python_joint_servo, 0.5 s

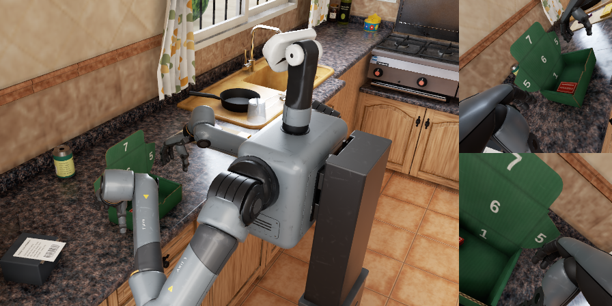R joints 17 32 -29 122 14 -90 45, 543 -157 1015, -1 1 -100, 100 -2 -1, 68, tips 17 5 124, 27 89 125, 6 91 125, -16 90 121. L joints -3 51 -9 142 45 -74 17, 460 203 1049, 6 -4 -100, -87 49 -7, 96, tips 17 13 122, 29 -106 123, 6 -107 124, -18 -107 121. Torso joints 747. Base. Camera -345 917 1866, 46 -73 -50, -84 -55 4
right.servo_j([0.302, 0.563, -0.503, 2.137, 0.242, -1.571, 0.782])
right.gripper.move(0.068)
right.move_thumb(0.017, 0.005, 0.124)
right.move_index(0.027, 0.089, 0.125)
right.move_middle(0.006, 0.091, 0.125)
right.move_ring(-0.016, 0.090, 0.121)
left.servo_j([-0.047, 0.896, -0.154, 2.483, 0.778, -1.283, 0.290])
left.gripper.move(0.096)
left.move_thumb(0.017, 0.013, 0.122)
left.move_index(0.029, -0.106, 0.123)
left.move_middle(0.006, -0.107, 0.124)
left.move_ring(-0.018, -0.107, 0.121)
torso.move(0.747)
base.move(0.000, 0.000, 0.000)

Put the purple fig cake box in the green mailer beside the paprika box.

right.servo_j([0.231, 0.691, -0.272, 2.035, 0.386, -1.452, 0.669])
right.gripper.move(0.069)
right.move_thumb(0.017, 0.004, 0.124)
right.move_index(0.028, 0.089, 0.125)
right.move_middle(0.006, 0.090, 0.125)
right.move_ring(-0.017, 0.090, 0.121)
left.servo_j([-0.046, 0.896, -0.155, 2.483, 0.777, -1.284, 0.291])
left.move_middle(0.006, -0.108, 0.124)
